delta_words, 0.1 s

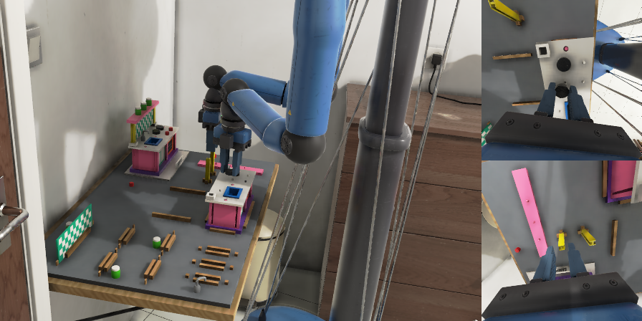R -46 662 1618, 0 100 0, -18 0 -98, 26. L 14 638 1396, 0 100 0, 90 0 -43, 26. Base. Camera 1536, 3 40 92, 100 -7 0

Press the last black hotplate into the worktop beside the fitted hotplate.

R right 0 tipaway 0 L right 6 down 7 away 3 tipaway 0 close 25 B500500500
